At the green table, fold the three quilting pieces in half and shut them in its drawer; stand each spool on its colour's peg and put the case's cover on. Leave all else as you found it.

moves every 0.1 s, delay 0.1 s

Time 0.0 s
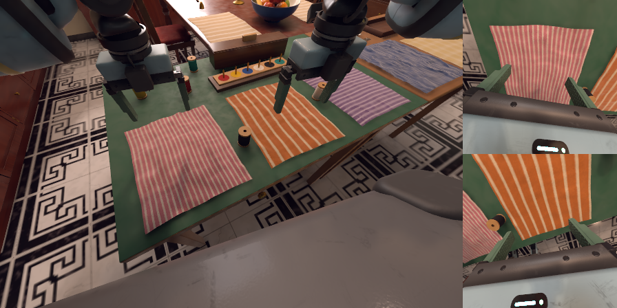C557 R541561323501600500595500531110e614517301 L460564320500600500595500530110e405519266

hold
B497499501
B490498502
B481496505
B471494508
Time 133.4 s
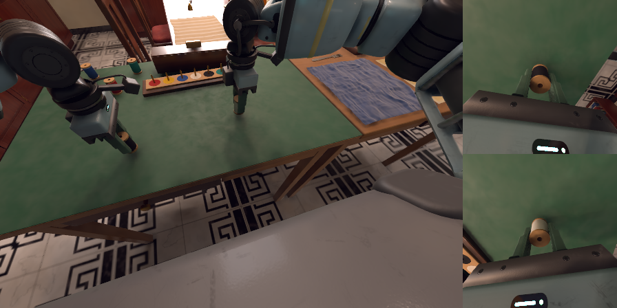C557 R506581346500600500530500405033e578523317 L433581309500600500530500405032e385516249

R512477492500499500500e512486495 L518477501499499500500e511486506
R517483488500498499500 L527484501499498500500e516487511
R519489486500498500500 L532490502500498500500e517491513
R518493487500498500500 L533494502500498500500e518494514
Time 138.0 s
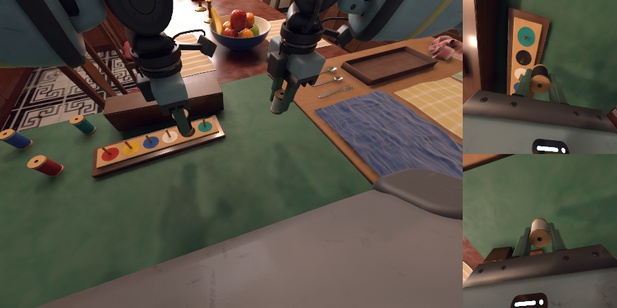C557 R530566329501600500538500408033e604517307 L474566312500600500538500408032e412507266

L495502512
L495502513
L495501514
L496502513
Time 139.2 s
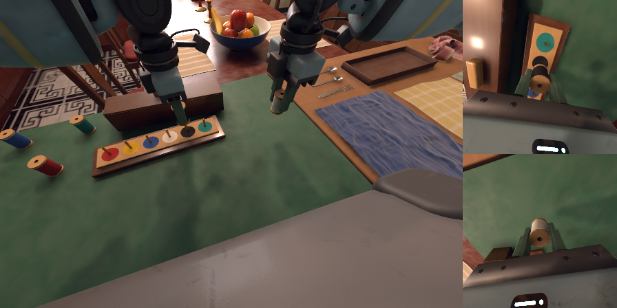C557 R530566329501600500538500408033e604517307 L470569322500600500538500408032e414511269

L500501500
L500502500
L500503500
L500504499500499500500e501498500
L500505499
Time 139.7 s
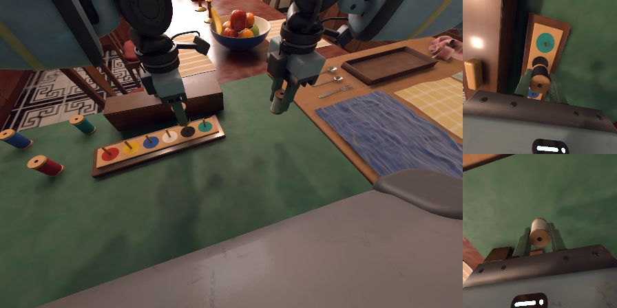C557 R530566329501600500538500408033e604517307 L470570322500600500538500408032e414511269

L500504500
L500505500
L500505500
L500505500
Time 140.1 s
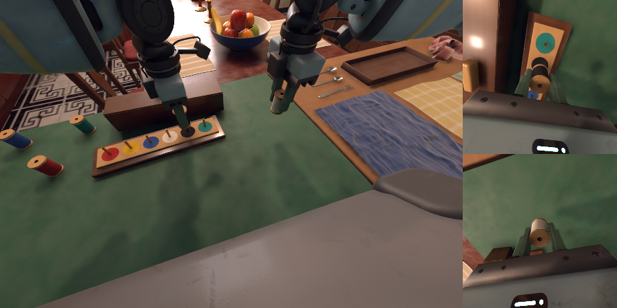C557 R530566329501600500538500408033e604517307 L470573322500600500539500408032e414512269

L500505500
L500505500
L500506500
L500506500
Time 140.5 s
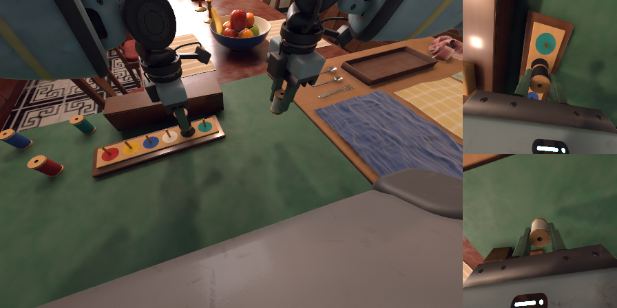C557 R530566329501600500538500408033e604517307 L470574322500600500539500408032e414513269

L500505500
L500505500
L500505500
L500505500
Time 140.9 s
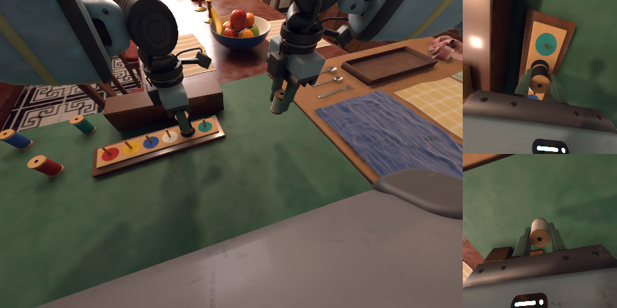C557 R530566329501600500538500408033e604517307 L470577322500600500539500408032e413514269

L500505500
L500505500
L500505500
L500505500
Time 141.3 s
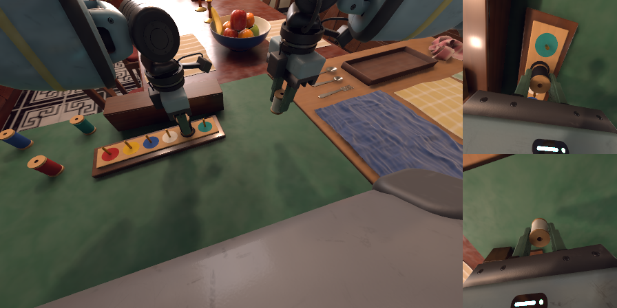C557 R530566329501600500538500408033e604517307 L470579322500600500539500408032e413515270

L500504500
L500500500
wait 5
L500500500500500500510
hold
hold
hold
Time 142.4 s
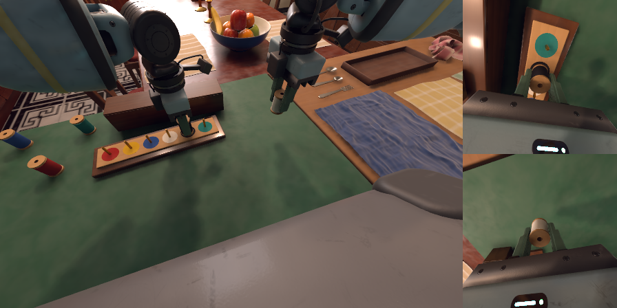C557 R530566329501600500538500408033e604517307 L470580322500600500539500408032e413516270

hold
hold
L500500499499500500512
hold
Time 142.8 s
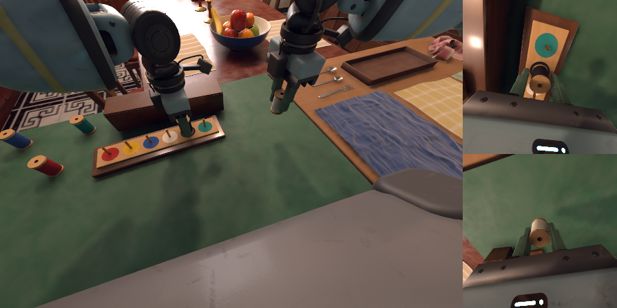C557 R530566329501600500538500408033e604517307 L470580322500600500539500408042e413516270

L500500500500500500500
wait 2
L500499500
L500497500
L500493500
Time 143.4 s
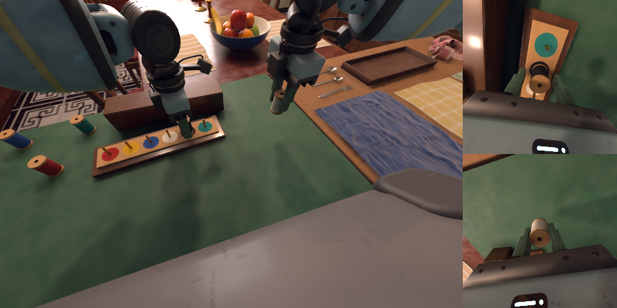C557 R530566329501600500538500408033e604517307 L470580322500600500539500408054e413516270

R499500500 L500488500
R498500499 L500484500
R497500499 L500480500
R495500498 L497478500
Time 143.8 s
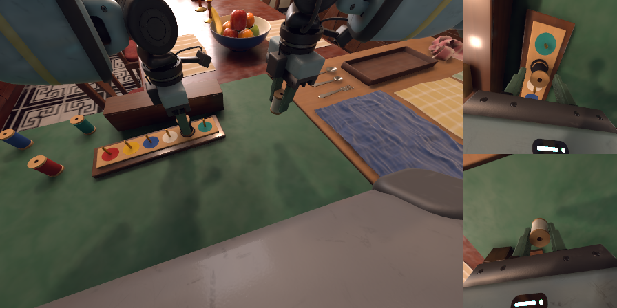C557 R530566329501600500538500408033e604517307 L470575322500600500539500408054e413514269

R492500497500500501500 L494478498
R486500495 L486483495500501500500e490489491
R480500494 L476490491500501500503
R475500492 L468496489
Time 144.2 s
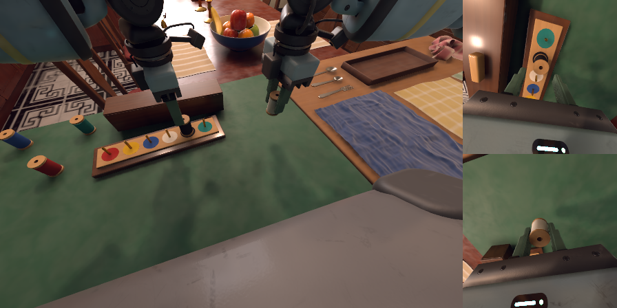C557 R526566327500600500538500408033e601516308 L467566321500600500538500408054e411510267

R470500490 L463500487
R468500490 L460501486e469500479
R467500489 L460501485e470500477
R467501489 L461501486e472502477
